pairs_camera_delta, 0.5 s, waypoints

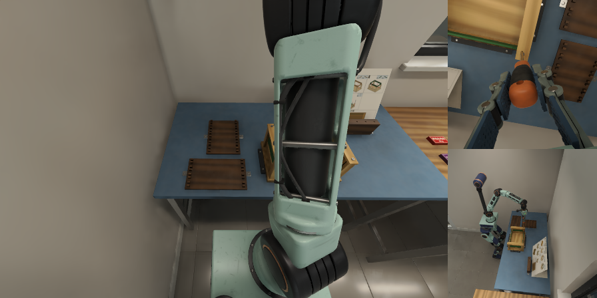R 218 -208 615, 0 60 80, -89 37 -28, 31. Base. Head 0 53. Camera 689, 0 -61 -79

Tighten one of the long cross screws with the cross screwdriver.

position x=-4 y=-3 z=+14 grip=-9 | base forward=+0 left=+0 turn_left=+0.0
